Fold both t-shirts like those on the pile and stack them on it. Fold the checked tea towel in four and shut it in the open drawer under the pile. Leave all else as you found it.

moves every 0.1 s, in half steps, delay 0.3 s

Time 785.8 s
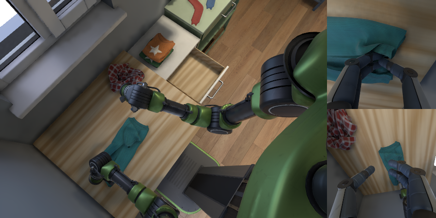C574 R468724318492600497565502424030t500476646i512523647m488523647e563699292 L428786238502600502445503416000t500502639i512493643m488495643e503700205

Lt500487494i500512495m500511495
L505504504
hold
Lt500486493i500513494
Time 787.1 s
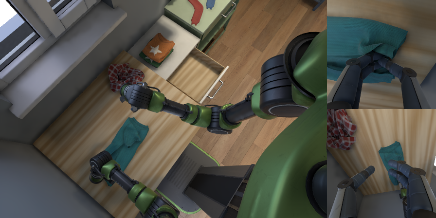C574 R468724318492600497565502424030t500476646i512523647m488523647e563699292 L429786240502600502445503416000t500502640i512494644m488497643e503700205

R495476534481536519500 L508480505t500486492i500515493
R496476535481536519500 L506478506
R495474536481536519500 L506478506498500501500
R496474538479536520500 L507480507
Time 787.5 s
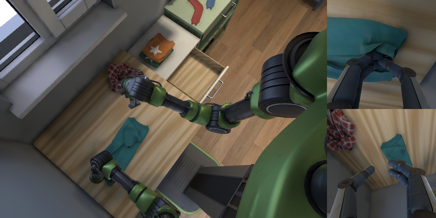C574 R466721322482598489551499414030t500476646i512523647m488523647e562699293 L429784240501600502445503416000t500501640i512494644m488497643e504700204

R494472539481534522500 L507480507498500501500
R496472543482534521500 L507478507
R498470542482534521500 L508478509499502503500
R499470543481536519500 L509476511
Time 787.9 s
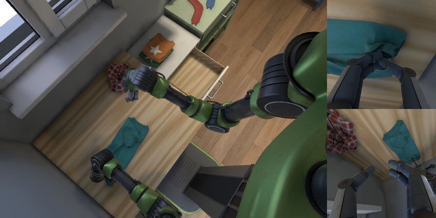C574 R465717329468593483532493405030t500476646i512523647m488523647e562699294 L430780241501600501445501416000t500501640i512494644m488497643e505700204

R499470543482536521500 L510476512
R500470545482536521500 L510476512
R503468546482534521500 L510476512
R503468546481534522500 L511476514
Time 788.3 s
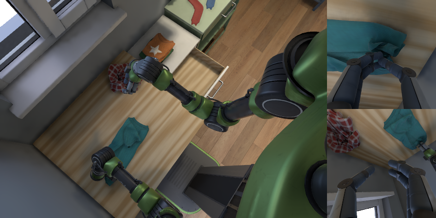C574 R464711336453586481513485402030t500476646i512523647m488523647e562699296 L431777243499600501444500417000t500501640i512494644m488497643e506700203

R504468547481534522500 L512476516
R506468548482536521500 L513476518499502503500
R506466548482536521500 L513476518
R507468545484534520500 L512478516
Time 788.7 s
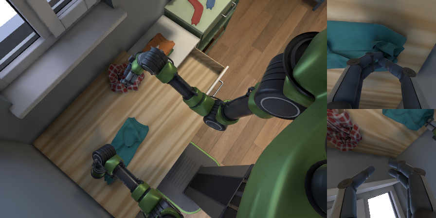C574 R463706344438577483494474403030t500476646i512523647m488523647e562699297 L433773245499600501444500417000t500501640i512494644m488497643e506700203

R506478532488522515500 L509484511
hold
hold
hold
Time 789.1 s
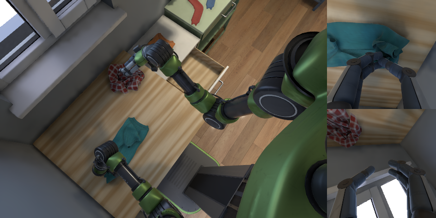C574 R464700353426567490478462410030t500476646i512523647m488523647e562699299 L435769248498600500444499417000t500501640i512494644m488497643e507700202

hold
hold
hold
hold
hold
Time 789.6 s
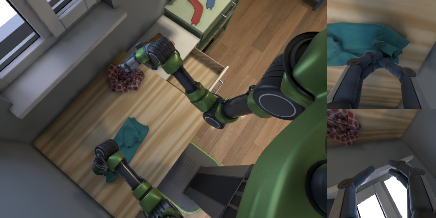C574 R464699355424564491475459412030t500476646i512523647m488523647e562698299 L436768249498600500444499417000t500501640i512494644m488497643e507700202

L499492494t500492495i500509495m500506496
L495486489t500513503i500490501m500487502
L494478483t500530506i500475503m500470504
L493474481t500537506i500468503m500464503
L492472479t500532503i500473502m500470502
L491470478499500498500t500520500i500481500m500482500
L490468476
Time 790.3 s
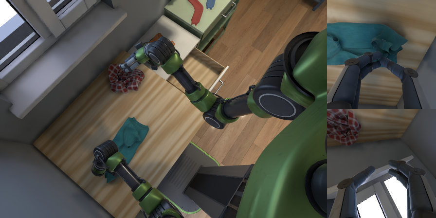C574 R464699355424564491475459412030t500476646i512523647m488523647e562698299 L435766248498600500444499417006t500510643i512487645m488488645e507700202

L490468476
L491470478
L492472479
L493474481
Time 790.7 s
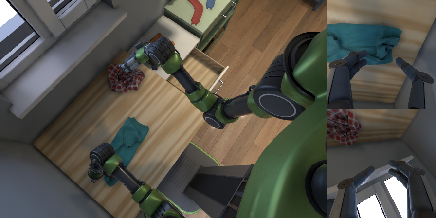C574 R464699355424564491476459412030t500476646i512523647m488523647e562698299 L433761244499600500444499417066t500542646i512460647m488458647e508700201

L492478484499498498500
L495486489
hold
L501496497500500500500
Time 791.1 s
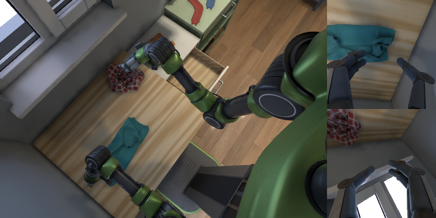C574 R464699355424564491476459412030t500476646i512523647m488523647e562698299 L431756240499600500444500417069t500544645i512458647m488457647e509700200

hold
hold
hold
hold
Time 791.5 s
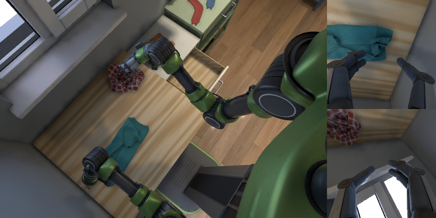C574 R464699355424564491475459412030t500476646i512523647m488523647e562698299 L430754239500600500444500417069t500544645i512458647m488457647e509700201

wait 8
L501510497t500496500i500504500m500504500
L499520498t500488500i500512500m500512500
L498532497t500488500
L495536496t500497500i500502500m500502500
L495540496t500488497i500509498m500509498
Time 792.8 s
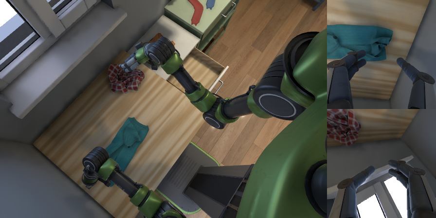C574 R464699355424564491475459412030t500476646i512523647m488523647e562698299 L430754239500600500444500417069t500543645i512458647m488457647e509700201

L495540496t500497499i500503499m500503499
L497542495t500488497i500511498m500510498
L495540496503498501500t500502502i500500501m500500501
L497536495
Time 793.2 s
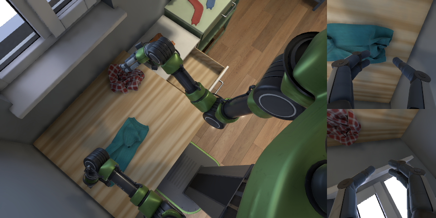C574 R464699355424564491475459412030t500476646i512523647m488523647e562698299 L430760239500600500444500417051t500534646i512466647m488466647e508700201

L497530495t500505502
L498518497500500500500i500498500
L499508498
hold
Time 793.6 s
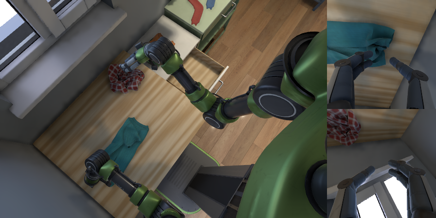C574 R464699355424564491475459412030t500476646i512523647m488523647e562698299 L428768238500600500445500417039t500528645i512472646m488471646e507700202

hold
hold
L500504496t500495500i500505500m500505500
L497512492
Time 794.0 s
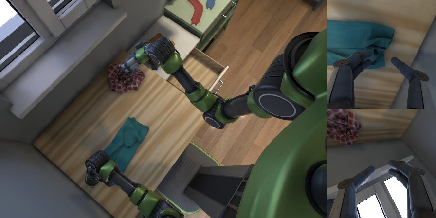C574 R464699355424564491475459412030t500476646i512523647m488523647e562698299 L428770238500600500445500417043t500531646i512470647m488470647e507700202

L495518489t500495500m500505500
L494520490t500496500i500505500m500505500
L496524490t500494498i500504499m500505499
L497524492498498501500t500498500i500503500m500502500
L500526496t500494498i500504499m500505499
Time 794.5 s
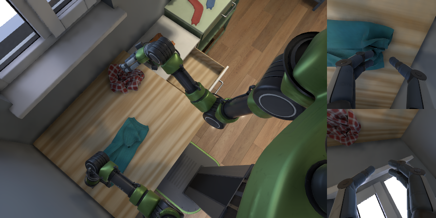C574 R464699355424564491475459412030t500476646i512523647m488523647e562698299 L427773237500600500445500417034t500526646i512475646m488475647e507700202

L501524497t500501500i500499500m500499500
L504526502t500501500i500500501m500499500
L506524506t500503501
L507520507m500499500
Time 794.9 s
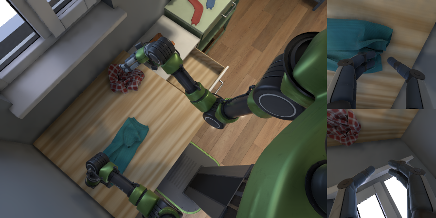C574 R464699355424564491475459412030t500476646i512523647m488523647e562698299 L426777236500600500446500416025t500521645i512479646m488479646e506700203

L507516507
L506510506
hold
hold
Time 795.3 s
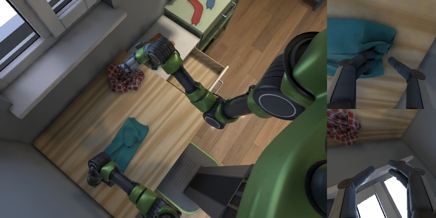C574 R464699355424564492475459412030t500476646i512523647m488523647e562698299 L427781237500600499446500416028t500523645i512478647m488478646e505700204

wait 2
L502502499
L502504499
L500506500
L500506500
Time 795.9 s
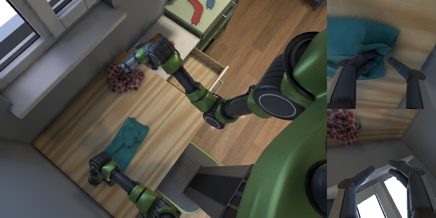C574 R464699355424564491475459412030t500476646i512523647m488523647e562698299 L428782237500600500446500416028t500523645i512478647m488478646e504700204

hold
L502504499
L502504499i500500499
Li500499499
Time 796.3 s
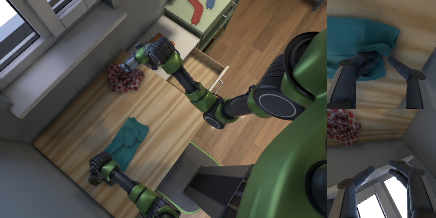C574 R464699355424564491475459412030t500476646i512523647m488523647e562698299 L428784237500600500445500416028t500523645i512478647m488478646e504700204

Lm500500501
L502502499i500499500
L502504499
Li500499501
hold
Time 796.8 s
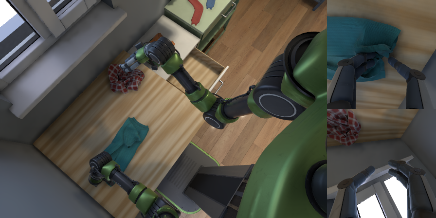C574 R464699355424564491476459412030t500476646i512523647m488523647e562698299 L428784237500600500445500416028t500523645i512479646m488478646e504700205

hold
L502502499502500499500
L501504497503500498500
L501504497505500497500i500498501m500499500
L501506497507500496500
L501506497507500496500m500498500
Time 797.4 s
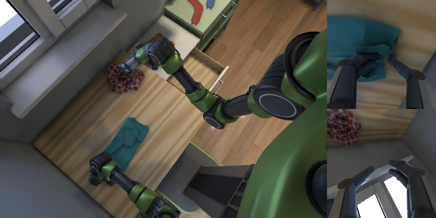C574 R464699355424564491476459412030t500476646i512523647m488523647e562698299 L428784237500600500445500416027t500523645i512479646m488479647e504700205

L501504497507500496500
L502504499505500497500i500497502m500498501
hold
L502502499
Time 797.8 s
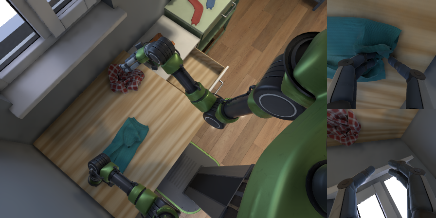C574 R464699355424564491476459412030t500476646i512523647m488523647e562698299 L428785237503600504446505416027t500523645i512479646m488479646e504700204

hold
hold
L502504499i500496501
hold
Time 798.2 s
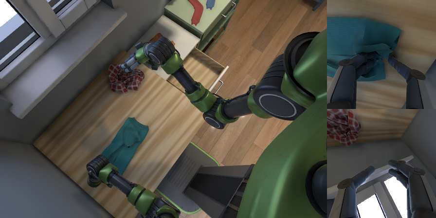C574 R464699355424564491476459412030t500476646i512523647m488523647e562698299 L428785237504600506446508416028t500523645i512479647m488478647e504700204

Lt500499500i500501500m500502500
L503504501t500495499i500505499m500505499
L504502502t500499500i500501500m500501500
L505502504t500490497i500508498m500508498
L504504502t500482492i500515495m500515494
L504504502t500476489i500519493m500520492
L504502502t500481491i500516494m500517494
L504500502t500489495i500511496
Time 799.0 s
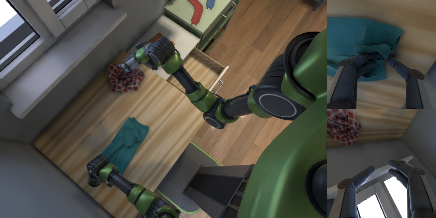C574 R464699355424564491475459412030t500476646i512523647m488523647e562698299 L428785238504600506446508416021t500520645i512482646m488481646e504700204

L505502504t500490496i500510497m500510497
L507502503i500510497
L505502504t500489495i500511496m500510496
L505502504t500488495m500511496
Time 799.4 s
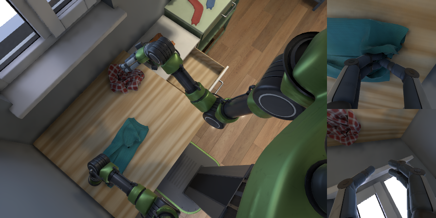C574 R464699355424564491475459412030t500476646i512523647m488523647e562699299 L428785238504600506446507416000t500504638i512494642m488494642e504700204

L505504504m500511495
Lt500487494i500511496
Lm500512494
Li500511495
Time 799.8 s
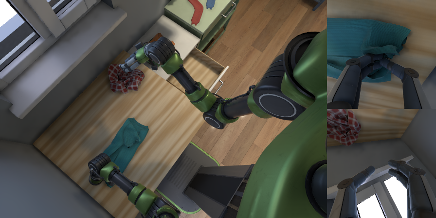C574 R464699355424564491476459412030t500476646i512523647m488523647e562698299 L429785239504600506446507416000t500504639i512495642m488495643e504700205

Lt500487493i500511495m500512495
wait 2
R503488512495512508500 L504498500t500486493
R503478524488522515500 L506490501498500501500m500512494
R505470535484528520500 L507484503i500512495
R507468538483530522500 L506478506498500504500m500513494
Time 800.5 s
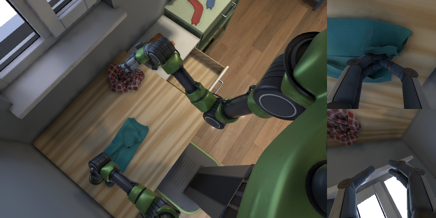C574 R464699355424564491476459412030t500476646i512523647m488523647e562698299 L429785240504600506446507416000t500504640i512496643m488496643e503700205

R509466541483530522500 L506476506t500486492i500513494
R512468542483530522500 L507476507497502502500
R514468541482530521500 L507476507t500485492
R514470541482530521500 L508476509497500502500
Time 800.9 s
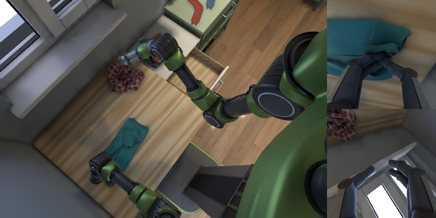C574 R464695361417556498468450420030t500476646i512523647m488523647e562698300 L430783240503600505446506416000t500504641i512496643m488495644e504700204

R514470541483530522500 L507474512i500513494m500513493
R517472542483530522500 L510474512499500503500m500514493
R518472540483530522500 L510472512499502503500
R518472540482530521500 L513472513
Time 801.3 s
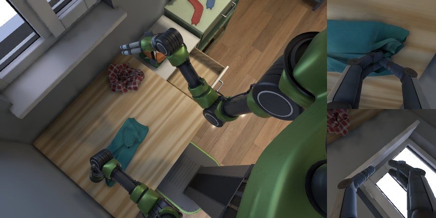C574 R466688370411543510461436434030t500476646i512523647m488523647e562698301 L431779242502600503445503417000t500504641i512496644m488496644e505700203

R520472539482530521500 L512472516498502501500
R520474539482530521500 L513472518497500502500
R522476538483530522500 L513472520
R520478535483528522500 L514474519
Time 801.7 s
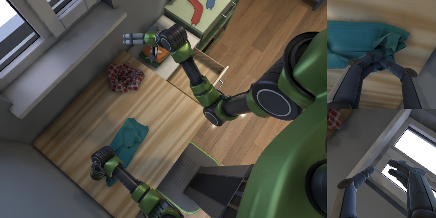C574 R469683377408533523460424449030t500476646i512523647m488523647e563698302 L433774244500600502444502417000t500504641i512496644m488496644e507700202

R514484522488518515500 L510482512498502501500
R508492509 L506490506
hold
R502500499500502500500
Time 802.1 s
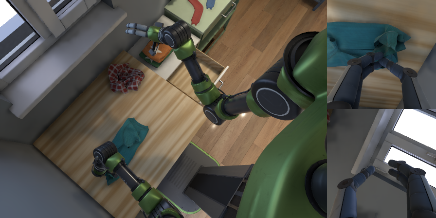C574 R472679384410524536463414464030t500476646i512523647m488523647e563698303 L435769248499600501444500417000t500504641i512496644m488496644e507700202

hold
hold
hold
R508492509494508509500 L507490507501500502500
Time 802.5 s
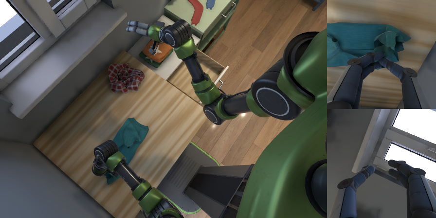C574 R473679385410523538463413467030t500476646i512523647m488523647e563698303 L435769248499600500444499417000t500504641i512496644m488496644e506700202

R513484520486518516500 L510480515
R518480529482524521500 L514476522499500503500
R518480529482526523500 L515476524499500503500
R516484525482526523500 L519478526498500504500
R514484522480526524500 L519480526500500504500
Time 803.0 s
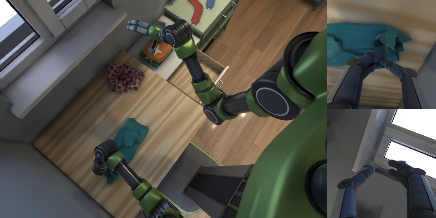C574 R474678387411521541465411471030t500476646i512523647m488523647e563698304 L436767249498600500444499417000t500504641i512496644m488496644e507700202

R512486519479526523500 L521480527500502504500
R511486517477526524500 L522482528
R510490515477526524500 L522482528499502503500
R510492515477524524500 L522482531499500503500
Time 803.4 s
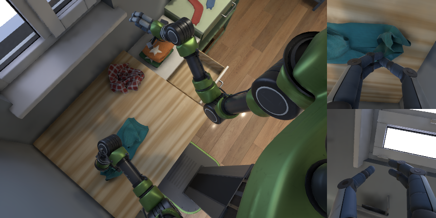C574 R476675392416515553475404487030t500476646i512523647m488523647e563698304 L439763254496600500444497417000t500504641i512496644m488496644e506700203

R511494514476524522500 L522484531499500503500
R511496514476524522500 L523484533499500503500
R512498511476524522500 L523488533500500504500
R512500511478524521500 L523490533499500506500
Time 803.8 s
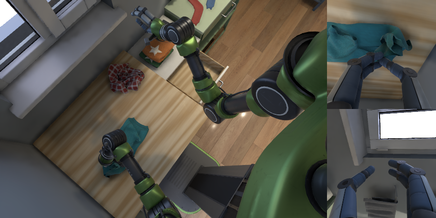C574 R478673396424511564488401503030t500476646i512523647m488523647e563698305 L442760259494600499443496418000t500504641i512496644m488496644e506700204

R513502509477524519500 L523494533
R513506509475524520500 L523496533499502503500
R513508509474524519500 L522500531499502503500
R511508507476524518500 L521502529498502504500
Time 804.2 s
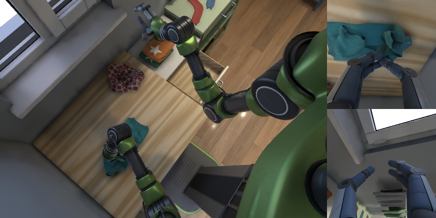C574 R480673399432511573503402518030t500476646i512523647m488523647e562698305 L446758265491600499443494418000t500504641i512496644m488496644e505700206

R508506505482516513500 L515502521
hold
hold
hold
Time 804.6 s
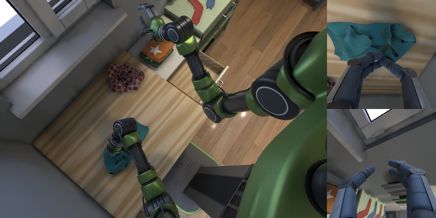C574 R482674401442516580518407531030t500476646i512523647m488523647e562698305 L450758271489599498443492419000t500504641i512496644m488496644e504700209

L501498497
hold
L501498497501500502500
R501496497
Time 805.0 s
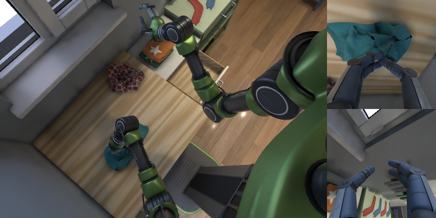C574 R483675401444517581523409534030t500476646i512523647m488523647e562698305 L451758273488599497442491419000t500503641i512496644m488496644e503699210

hold
hold
hold
hold
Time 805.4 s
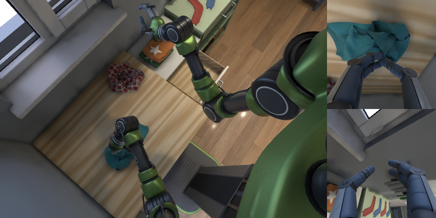C574 R483675401444517581522409534030t500476646i512523647m488523647e562698305 L451758272488599498443491419000t500503641i512496644m488496644e503700209

hold
R502498496498502501500
R506504499492510505500
R510510501483518511500
R511516503476522515500
R511518503474524519500
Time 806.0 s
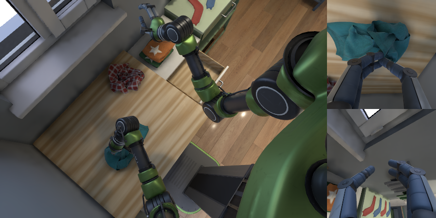C574 R483675401445517582523409535030t500476646i512523647m488523647e562698305 L451758272488599498443491419000t500503641i512496644m488496644e503700209

R510520501471524518500
R511522498471524518500
R510524496472524515500
R511526495472524515500
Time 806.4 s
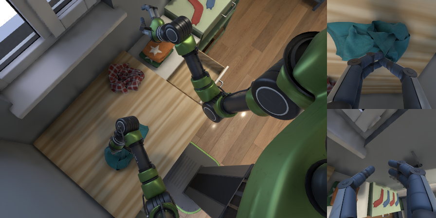C574 R485678402454524585536417543030t500476646i512523647m488523647e562698306 L451758272488599498443491419000t500503641i512496644m488496644e503700209

R510526494472524515500
R509526492470524516500
R507528489472524515500
R506530487471524514500
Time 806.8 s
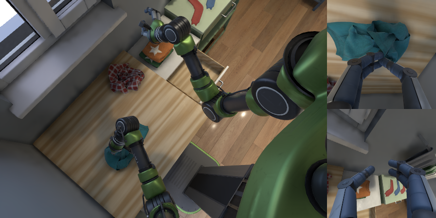C574 R486682402463534586549428549030t500476646i512523647m488523647e561697306 L451758272488599498443491419000t500503641i512496644m488496644e503700209

R505532485471524514500
R504530483471524514500
R503530482471524514500
R502532480470524512500
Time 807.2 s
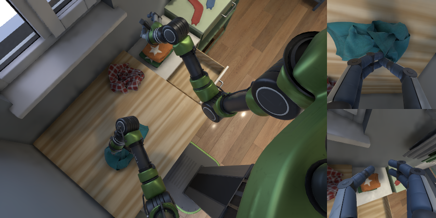C574 R488688400473547584564444553030t500476646i512523647m488523647e561697306 L451758272488599498443491419000t500503641i512496644m488496644e503700209

R502534477470524512500
R501534476469524510500
R500534474469524510500
R498532471469524510500
